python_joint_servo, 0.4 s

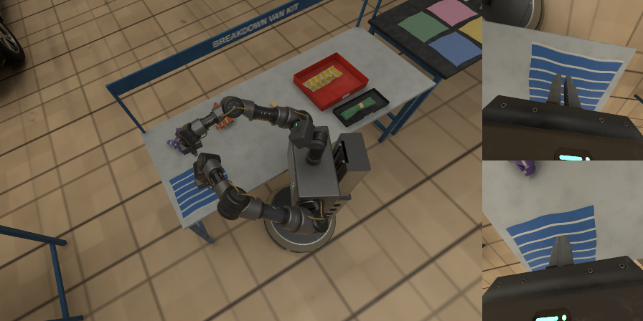R joints 119 3 -131 56 -73 46 24, 649 -164 171, 0 1 -100, -90 -44 0, 0. L joints 123 -1 -116 79 -70 37 104, 553 35 170, 0 0 -100, 90 43 0, 8. Torso joints 603. Base. Camera 279 511 1407, 8 -45 -89, -100 0 -9
right.servo_j([2.080, 0.048, -2.288, 0.985, -1.283, 0.798, 0.415])
right.gripper.move(0.000)
left.servo_j([2.148, -0.020, -2.031, 1.379, -1.226, 0.652, 1.821])
left.gripper.move(0.008)
torso.move(0.603)
base.move(0.000, 0.000, 0.000)

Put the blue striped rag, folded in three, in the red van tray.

right.servo_j([1.999, 0.102, -2.218, 1.075, -1.235, 0.657, 0.493])
right.gripper.move(0.034)
left.servo_j([2.051, -0.003, -2.020, 1.437, -1.191, 0.532, 1.885])
left.gripper.move(0.037)
